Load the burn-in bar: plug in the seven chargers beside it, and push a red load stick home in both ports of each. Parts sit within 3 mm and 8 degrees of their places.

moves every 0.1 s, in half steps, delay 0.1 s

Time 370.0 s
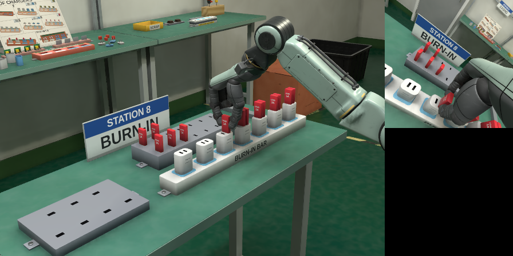C522 R518607525500600500432499573011t521535649i522575651m508554576r486552568e608594471

Rt500499500i500501500
Rt500495500i499505500m500500501r500500501
R500498500t500494500i499508500m500499506r500498505
R500488500t499496500i499505499m500500507r500497508
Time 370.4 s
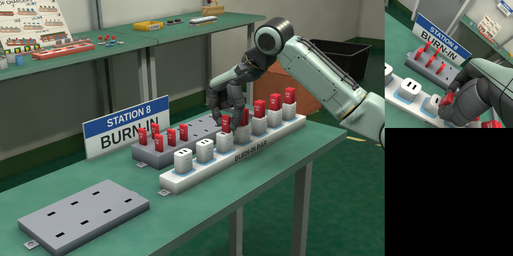C522 R518607525500600500432500573017t521530649i521580650m508553578r486551570e608594471

R500474500t499500500m500500507r500497508
R498456501m500500507r500499506
R495442503m500498505
R475454512m499499504r500500502
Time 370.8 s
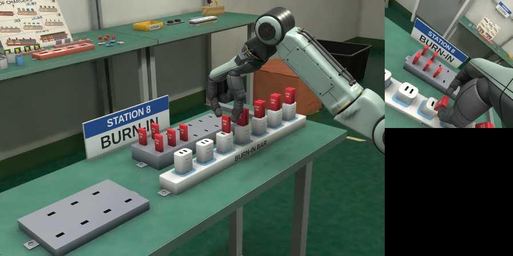C522 R518598525499600501432499573018t520530649i520582650m508552587r486548578e602594474

R451474523500498500500m499500502
R427496537499496498500
R410512544499494498500m500501501
R410524544500494500500
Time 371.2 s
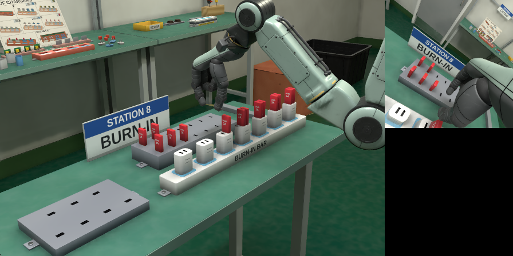C522 R501597534501600500429501571018t520530649i521583650m508552589r486548579e588591482

R423532538501496502500
R448542526501498502500
R473552513
R491556504
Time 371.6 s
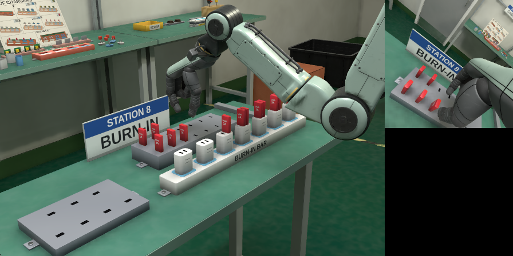C522 R491605539501600500428501569018t520530649i521583650m508552590r486548579e581588485

R500554500
R502546499
R502538499
R500524500
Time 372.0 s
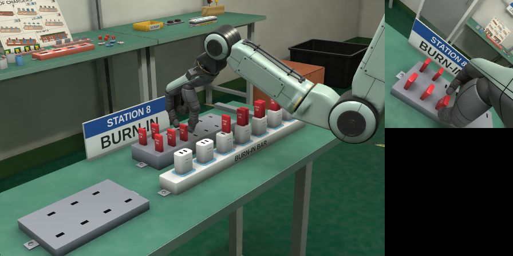C522 R491615539501600500428500569018t520530649i521583650m508552590r486548579e585590483

R500514500
hold
hold
R499500498
